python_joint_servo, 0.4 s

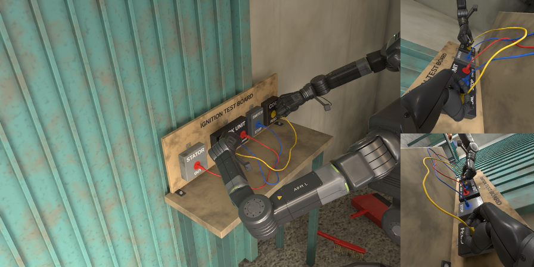R joints 106 37 -123 83 14 20 46, 619 -78 78, 53 32 -78, -1 93 38, 0, tips 17 38 105, 19 53 108, 6 45 62, -10 43 56, -22 42 51. L joints 52 58 -45 94 105 -39 -73, 586 243 77, 59 -19 -79, -20 91 -36, 0, tips 17 -37 105, 19 -52 108, 7 -45 62, -10 -43 55, -22 -42 51. Torso joints 218. Base. Camera -370 1054 925, 70 -50 -52, -63 -77 -10
right.servo_j([1.847, 0.646, -2.147, 1.453, 0.247, 0.343, 0.797])
right.gripper.move(0.000)
right.move_thumb(0.017, 0.038, 0.105)
right.move_index(0.019, 0.053, 0.108)
right.move_middle(0.006, 0.045, 0.062)
right.move_ring(-0.010, 0.043, 0.056)
right.move_little(-0.022, 0.042, 0.051)
left.servo_j([0.910, 1.015, -0.785, 1.641, 1.833, -0.675, -1.278])
left.gripper.move(0.000)
left.move_thumb(0.017, -0.037, 0.105)
left.move_index(0.019, -0.052, 0.108)
left.move_middle(0.007, -0.045, 0.062)
left.move_ring(-0.010, -0.043, 0.055)
left.move_little(-0.022, -0.042, 0.051)
torso.move(0.218)
base.move(0.000, 0.000, 0.000)

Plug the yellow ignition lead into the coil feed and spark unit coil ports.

right.servo_j([1.845, 0.637, -2.144, 1.430, 0.248, 0.347, 0.798])
right.move_thumb(0.019, 0.050, 0.100)
right.move_index(0.022, 0.042, 0.102)
right.move_middle(0.006, 0.044, 0.063)
left.servo_j([0.913, 1.007, -0.781, 1.627, 1.831, -0.672, -1.286])
left.gripper.move(0.001)
left.move_thumb(0.019, -0.049, 0.100)
left.move_index(0.021, -0.042, 0.101)
left.move_middle(0.007, -0.045, 0.063)
